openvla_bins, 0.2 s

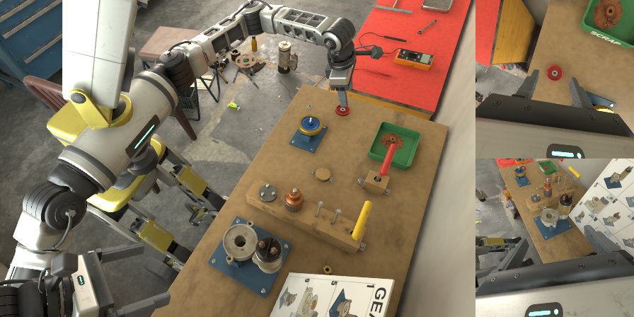R -154 198 513, 78 -3 62, 57 45 -69, 110. L 324 -193 885, 37 52 77, -36 84 -40, 60. Base. Camera 731, -11 -56 -82

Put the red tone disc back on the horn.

128 128 128 128 128 128 255 131 136 142 107 105 84 138 128 128 128
